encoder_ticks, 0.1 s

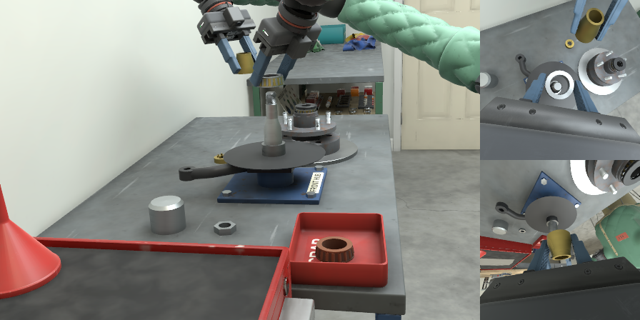R joints 127 52 -111 100 -33 85 -76, 689 -216 230, -30 50 -81, -86 -51 0, 42. L joints 129 30 -105 116 -73 48 26, 659 -102 220, 30 -50 -81, -86 -51 0, 54. Torso joints 447. Camera 827 935 373, -9 -95 -29, -99 12 -7
3491,2638,782,3191,1678,3017,1184,42,3515,2394,852,3364,1215,2597,2346,54,447

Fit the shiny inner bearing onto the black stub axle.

3491,2638,782,3190,1678,3017,1184,32,3509,2397,845,3374,1200,2588,2355,44,447
